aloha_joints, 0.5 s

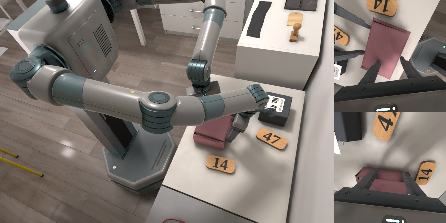R joints 85 1 -114 50 -68 77 46, 677 3 50, -23 0 -97, 0 -100 0, 90. L joints 91 18 -111 106 79 -70 30, 555 35 87, 9 1 -100, -87 -49 -8, 73. Torso joints 774. Base. Camera 754 -502 930, -36 47 -81, 90 39 -17
[1.592, 0.322, -1.941, 1.857, 1.384, -1.227, 0.523, 0.57, 1.488, 0.011, -1.984, 0.877, -1.189, 1.351, 0.798, 0.70, 0.774, 0.000, 0.000, 0.000]

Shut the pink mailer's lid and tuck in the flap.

[1.562, 0.320, -1.925, 1.778, 1.482, -1.223, 0.419, 0.57, 1.488, 0.011, -1.983, 0.876, -1.188, 1.352, 0.798, 0.70, 0.774, 0.000, 0.000, 0.000]
